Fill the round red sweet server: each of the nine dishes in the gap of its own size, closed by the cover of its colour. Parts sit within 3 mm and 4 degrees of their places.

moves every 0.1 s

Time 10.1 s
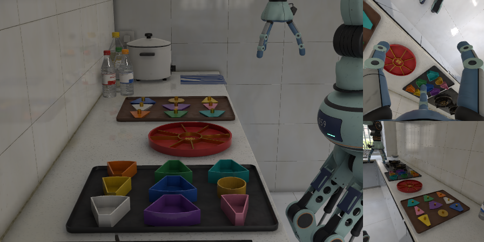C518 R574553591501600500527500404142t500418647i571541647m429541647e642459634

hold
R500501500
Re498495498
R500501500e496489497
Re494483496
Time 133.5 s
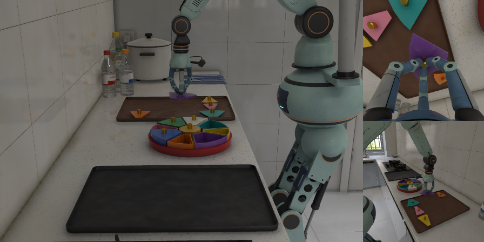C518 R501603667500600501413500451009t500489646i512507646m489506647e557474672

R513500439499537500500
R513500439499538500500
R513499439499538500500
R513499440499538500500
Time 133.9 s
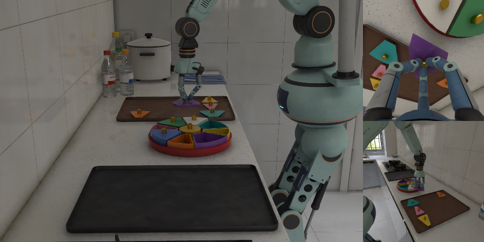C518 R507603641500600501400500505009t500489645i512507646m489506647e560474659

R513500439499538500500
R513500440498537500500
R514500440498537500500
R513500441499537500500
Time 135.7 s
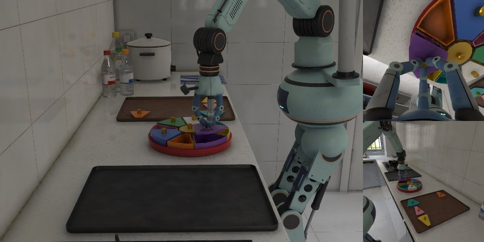C518 R521605574500600500494500600009t500489645i512507646m489506647e567487622

R499506499501501499500
R499513498501502498500
R499514498
R500510499
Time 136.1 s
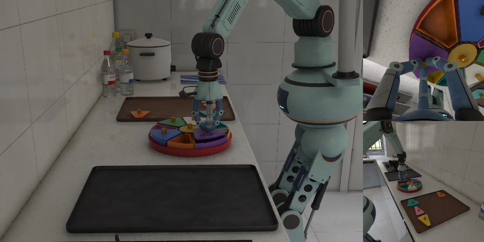C518 R521610573502600501495499600009t500489646i512507646m489506647e566490620

R501507501
R500505501
R499504500
R500504500
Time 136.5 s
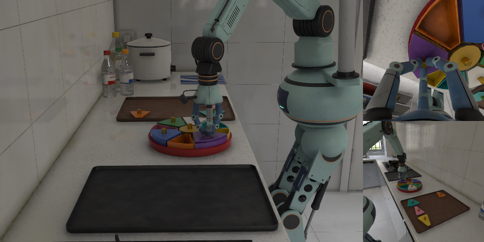C518 R521612573502600501495499600009t500489645i512507646m489506647e565492620

hold
hold
hold
R500500500501501500500t500513493i481490488m520490487
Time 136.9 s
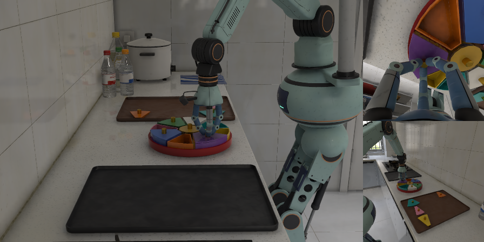C518 R521613573502600501495499600009t500489646i512507646m489506646e565492619

Rt500499500i499500500m501500500
R500500499500501500500t500498500i502501500m498501500
R500498500t500496500i503502500m497502500
R500493500t500491500i507504499m492505499
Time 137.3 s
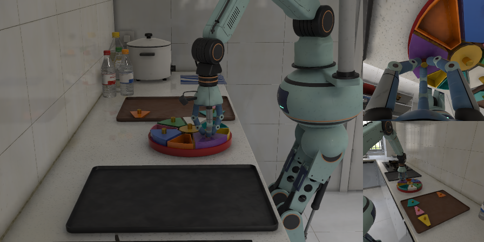C518 R521613573502600502497498600015t500486646i514508647m486508647e565492619

R500486502t500490500i508504499m492505499
R501481511t500493501i505503501m494503500
R501479523i501501501m498501501
R503487539
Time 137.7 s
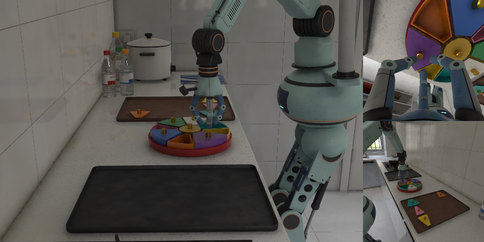C518 R521605578501600501497499600031t500477647i521512647m479512647e567485624

R504495551500501500500m501500500
R504499559
R504499562
R504500563
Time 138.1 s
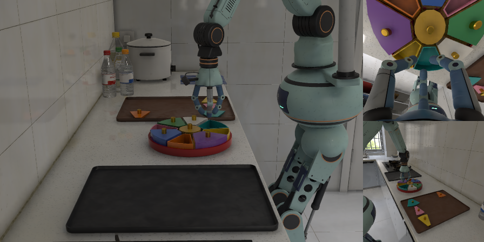C518 R523604602501600501498499600030t500477647i520512647m480512647e567475637

R504500562
R504500562
R504500563
R504500563500501501500
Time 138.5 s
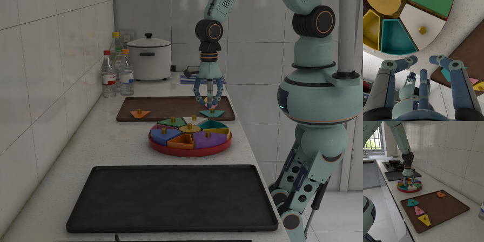C518 R525604629501600500498500600030t500477647i520512647m480512647e567469651

R505500563
R505500562
R504500562
R504500563
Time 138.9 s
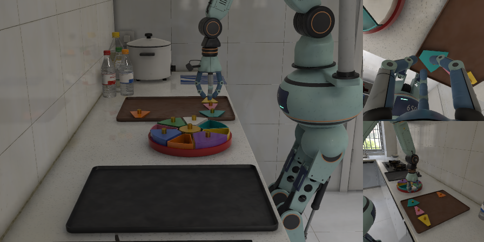C518 R527604657500600499499501600030t500477647i520512647m480512647e568465665

R504500561501501500500
R504500563
R505501563
R504503562
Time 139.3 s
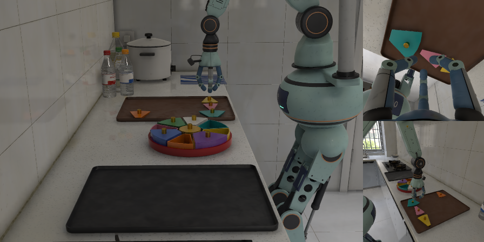C518 R529604684500600499500501600030t500477647i520512647m480512647e569464679

R504507561
R504517558
R503526551
R501524537501501500500
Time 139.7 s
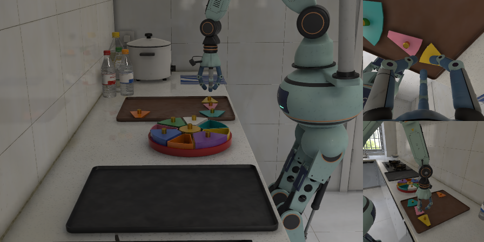C518 R531611708500600499500501600030t500477647i520512647m480512647e565469694

R501517523
R500509511
R500503503
hold
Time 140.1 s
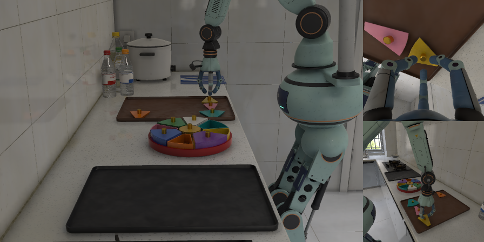C518 R532615715500600500500500600030t500477647i520512647m480512647e563473699

hold
R499505499t500506500i495497500m504497500
R498510498
R499512498t500506500i495497500m505497500
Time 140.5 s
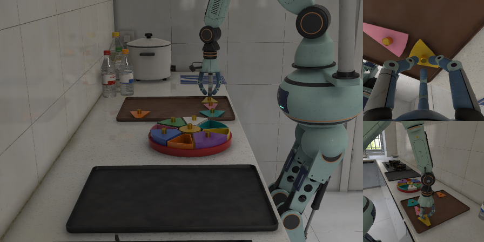C518 R532617714500600500500500600025t500480647i518510647m482510647e562475699

R500511499t500506500i495497500m505497500
R500508500t500506500i495497500m505497500
R500505500t500506500i495497500m505497500
R500503500t500502499i498499499m502499499
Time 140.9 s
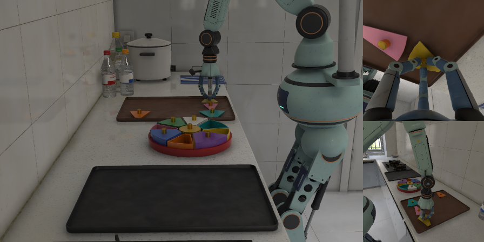C518 R531621714500600500500500600013t500486647i513508647m487508647e560477700

Rt500511494i486491491m514492491
Rt500521487i474484480m526485480
R500499500t500527481i466480470m534481471
R500493500i467481471m533481472
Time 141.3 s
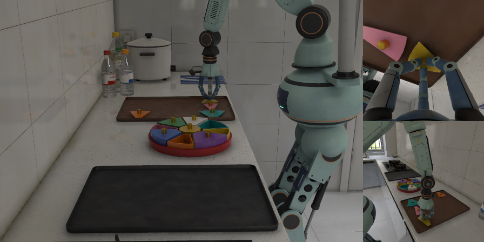C518 R531621714500600500500500600009t500489646i511507646m488507646e559477700

R500484499t500526483i467481472
R500472493500497500500
R500463483500494500500t500525484
R500465467500490500500
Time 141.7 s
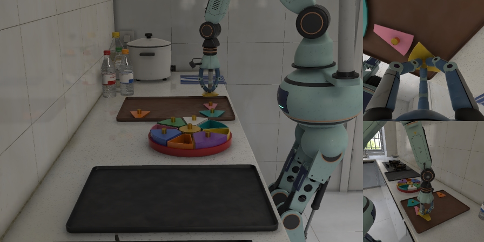C518 R531610711500600500496500600009t500489645i511507646m488507646e566469695

R500475454500486500500
R500488445500482500500
R500496439500480500500
R499500437499480499500
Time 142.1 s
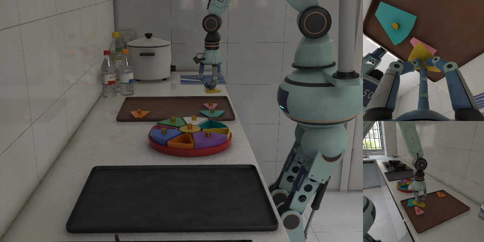C518 R531603688499600501472499596009t500489646i511507646m488507646e570463681

R500500436499480499500
R500500438499480500500
R500500437499480500500
R500501436499479500500
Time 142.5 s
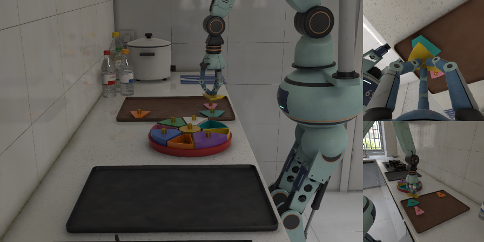C518 R531603664500600501447499585009t500489646i511507646m488507646e570463667

R500501438499480500500
R500500437499480500500
R500500437499480500500
R500501436499480499500
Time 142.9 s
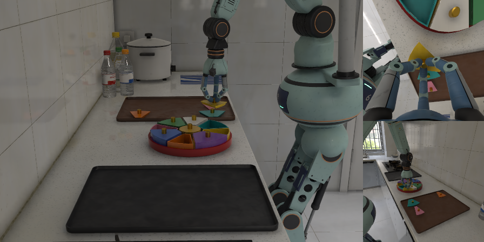C518 R531603634500600501422499562009t500489646i511507646m488507646e571465653

R499500436499479499500
R500500437499479500500
R500501437499480500500
R500502441499482500500
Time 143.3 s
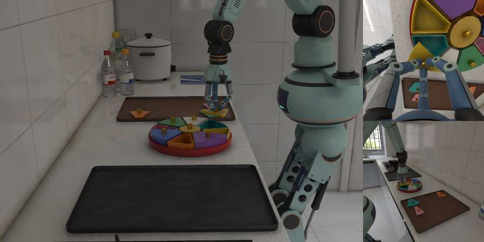C518 R531603607500600501407499536009t500489646i511507646m488507646e571471639

R500503450499484500500
R500505464499488500500
R500505477499492500500
R499503489
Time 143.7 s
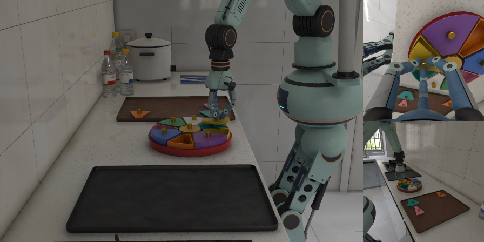C518 R531605591500600501402500519009t500489646i511507646m488507646e571476630

Ri467482472m533482473
R500500500499500500500
hold
hold
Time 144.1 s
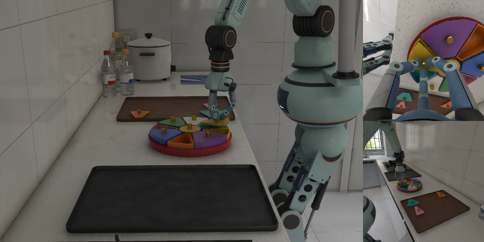C518 R531605589500600500401500517009t500489645i511507646m488507646e571477630

hold
hold
R501507501500503501500
R502514501500505502500
R502514501
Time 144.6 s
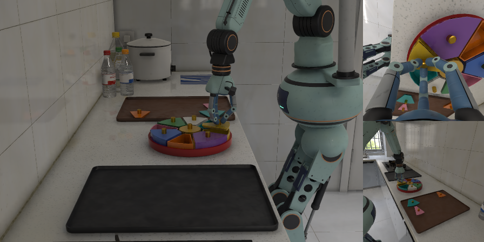C518 R531608590499600500402499521009t500489645i511507646m488507646e570478629

R501510500
R500508500
R500506500
R500504500
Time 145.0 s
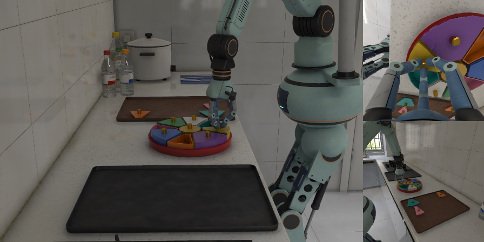C518 R531612590498600500402498521009t500489645i511507646m488507646e569480627

R500504500
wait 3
Rt500519489i473486480m526485481
Rt500507497i490495495m510494495
R500500500500499500500t500499500i501500500m499500500
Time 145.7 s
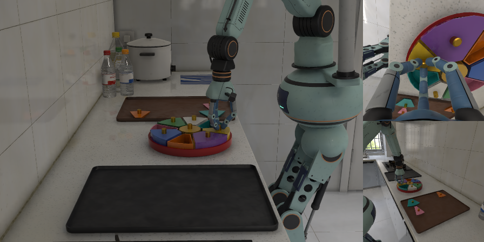C518 R531613590498600500402498521010t500488646i512507647m488507646e569480627

R500499500t500497500i503502500m498502500
R500493500t500495500i504502500m496502500
R500486503t500490500i507504500m492504500
R500481513500499500500m494503500
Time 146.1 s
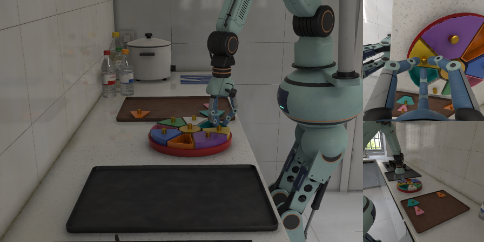C518 R531609591498600500402498520024t500480646i517510647m482510646e570478628

R500480524500498500500i504502500
R500486540500497499500
R499495553500496499500
R499500561501495500500
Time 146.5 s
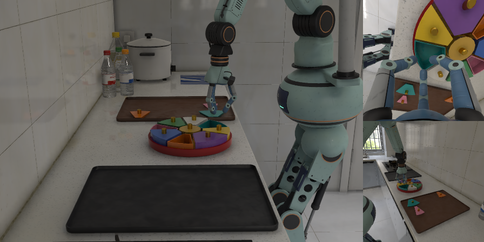C518 R531604610499600499401499515030t500477646i520512647m480512646e571470639

R500500563501495500500
R500500564501495499500
R499500564501496499500
R499502564501496500500
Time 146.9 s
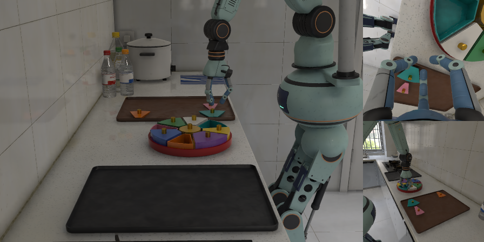C518 R531604637499600499400499508030t500477646i520512647m480512646e570466653

R499507564501495500500
R499516560501495499500
R500524553501496499500
R499523539501497500500
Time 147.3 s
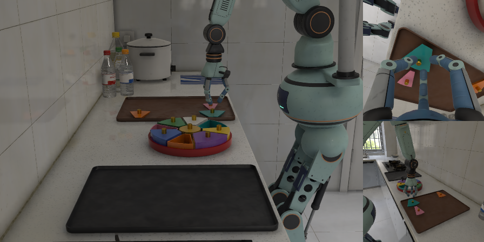C518 R531612662500600499400500501030t500477646i520512647m480512646e565467666

R499518524
R500510511
hold
R500500500501500500500
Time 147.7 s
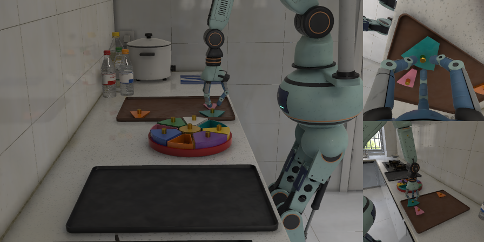C518 R531615666500600499400500500030t500477646i520512647m480512646e561471669

hold
hold
R501506502t500504500i496497500m504498500
R501512503
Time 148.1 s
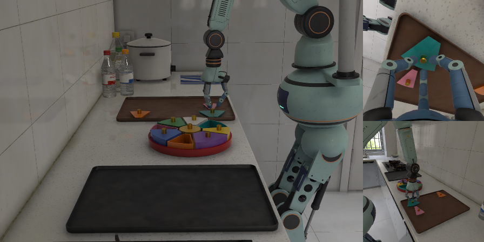C518 R532617666500600500400500500027t500479646i518510647m481511647e560471669

R500513502t500504500i495497500m504498500
R500511501t500504500i495498500m504497500
R500508500t500504500i495498500m504497500
R500505500t500504500i495497500m504497500
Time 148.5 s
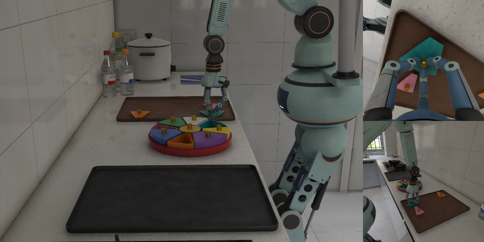C518 R531621667500600500400500500016t500484646i513508647m486508647e557475669

Rt500504501i495497500m504498500
Rt500504501i500500499m501500500
Rt500504498i492496496m507496497
R500499500t500514491i479488486m520489487
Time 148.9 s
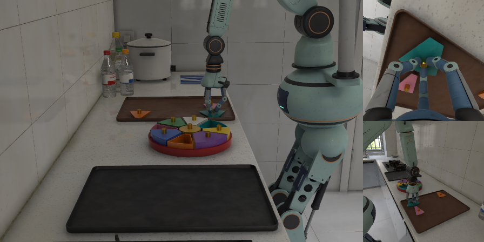C518 R532621667500600500400500500013t500486647i512508647m487508647e557475669

R500493500t500523484i469482475m530483476
R500483498t500518489i475485482m525486482
R500470491500503500500
R499462481500509500500t500518489i475485481m525486481
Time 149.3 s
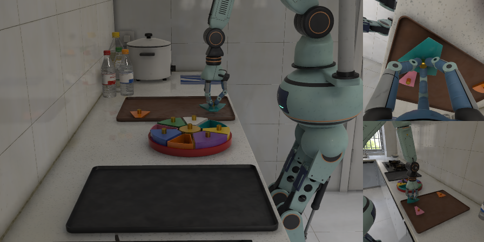C518 R531612664500600500400500504009t500487646i510506646m488507646e562470669

R498467465500516500500t500521487i472484478m528484478
R497477451500523500500t500524485i469482474m531482475
R496488441499528499500t500525484i468481472m532482473
R496496437499530499500
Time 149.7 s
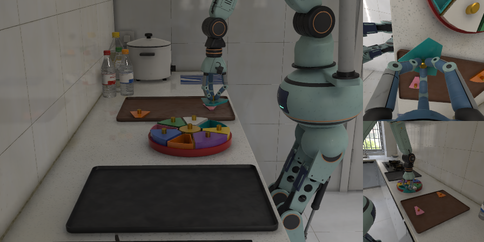C518 R530603643500600500408500539009t500487645i510506646m489506646e570464659

R496500435499531500500
R496501436499530500500
R497502440499528500500
R497503445499526500500
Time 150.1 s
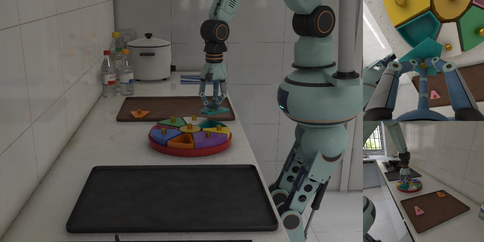C518 R528604616500600501433499574009t500487645i510506646m489506646e569469645

R498505460499519500500
R499506475499512500500
R499503490499506500500
hold
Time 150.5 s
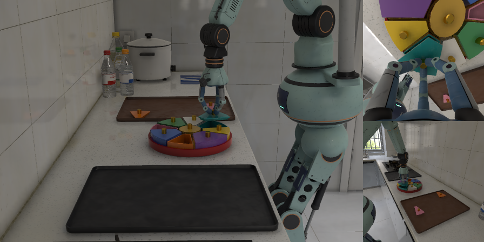C518 R528605607500600501446500584009t500487645i510506646m489506646e569473638

R500500500
hold
hold
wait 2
R499507500501501502500
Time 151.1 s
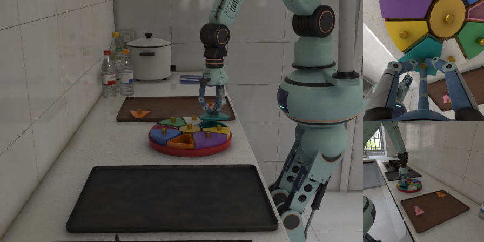C518 R528606607500600500446500584009t500487645i510506646m489506646e569473638

R499514499501502503500i468482473
R500514499
R500510500501501501500
R500507501
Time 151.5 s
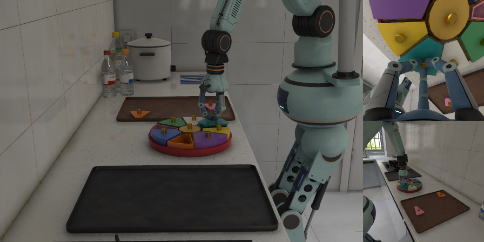C518 R527611607497600502448497585009t500487645i510506646m489507646e567476636

R500506500500500501500
R500505500
R500504500
hold
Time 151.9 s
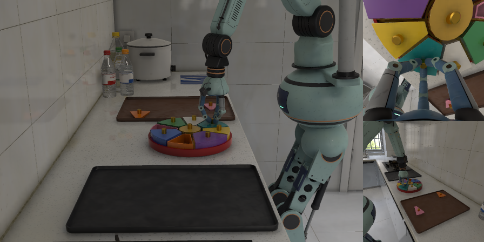C518 R527613607497600502448497585009t500487645i510506646m489507646e566477635

hold
Rt500519488i475486481m525485481
Rt500507497i491495495m509494495
R500500500500501500500t500499500i501500500m499500500
R500499500t500497500i502501500m498502500
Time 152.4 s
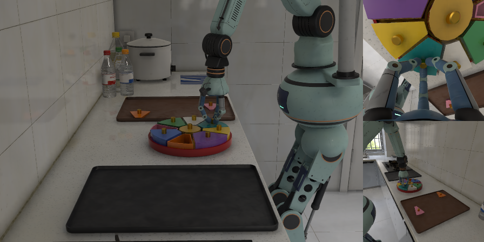C518 R527613607497600502448497585013t500486646i512507647m487507646e566477635

R500493500t500495500i504502500m496502500
R500486502t500491500i509505500m493504500
R501481511
R501480523500500499500t500496500i505503500
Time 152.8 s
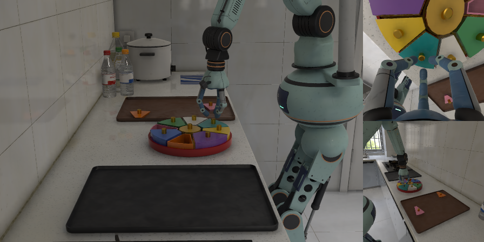C518 R528607610497600502448497586029t500477646i519511647m481511646e568473638

R501486538
R502495550t500500501
R502500557500501499500
R502500560
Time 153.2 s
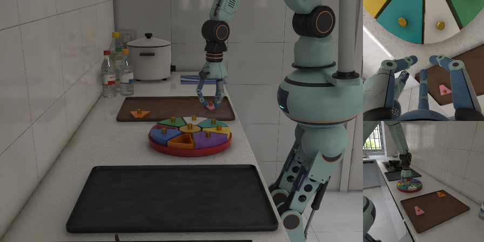C518 R528605632498600501449498586030t500477647i520511646m480512646e569467650

R503500561
R503500562
R502500561500501499500
R502500561
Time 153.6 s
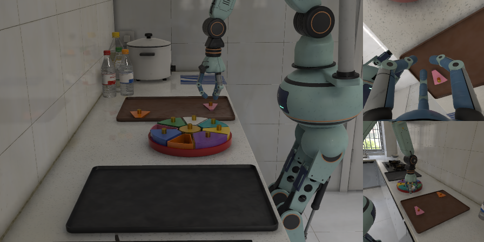C518 R530604659499600500450500586030t500477647i520511646m480512646e569464664

R503503563
R503507561501500499500
R502516557
R501523550
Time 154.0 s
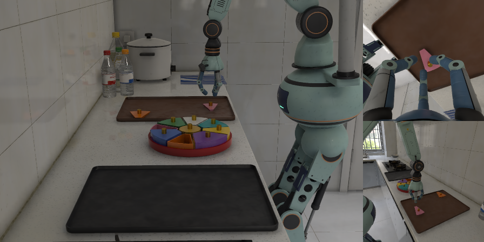C518 R531608681500600499450501587030t500477647i520511646m480512646e566466679

R501522536
R501516522
R500509511
hold
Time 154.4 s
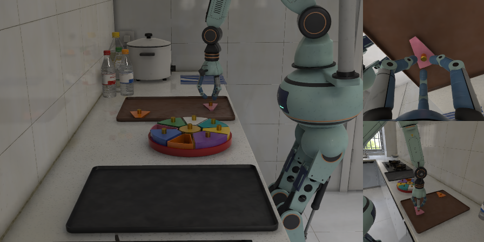C518 R532615693500600500450500586030t500477647i520511646m480512646e562471686

hold
R500500499
R500501499t500506500i496498500m504498500
R500505499
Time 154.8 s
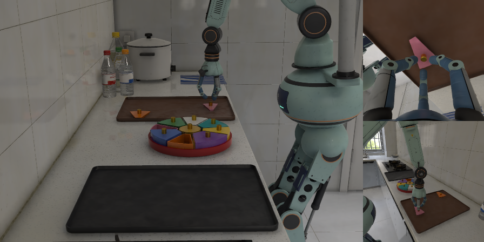C518 R532615693500600500450500586026t500480647i518511647m481511647e561471686

R499510498t500506500i496498500m504498500
R499512498t500506500i496497500m504498500
R499511499t500506500i496497500m504498500
R500508500t500506500i496497500m504498500
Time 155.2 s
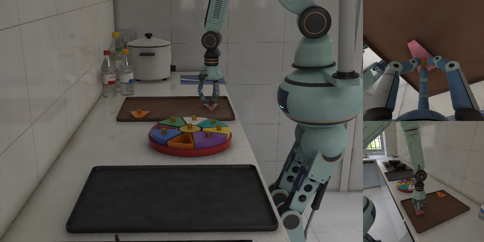C518 R531620692500600500450500586014t500487647i514508647m486509647e558474686

R501505500t500506500i495498500m504497500
R500502500t500502499i499500499m501499499
Rt500511494i486492492m514492492
Rt500521486i474485480m526485481
